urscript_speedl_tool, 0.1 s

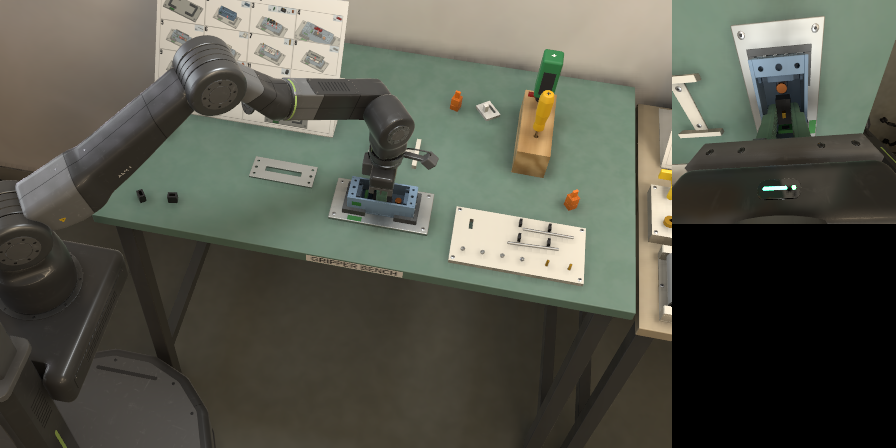R 122 1394 1108, 0 100 0, -19 0 -98, 19. Base. Camera 1432, 1 80 60, 100 -2 0

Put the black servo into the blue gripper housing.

speedl(in_tool([0.000, 0.000, 0.000, 0.00, 0.00, 0.00]), a=5)
rq_move(176)
set_base([0.000, 0.000, 0.00])
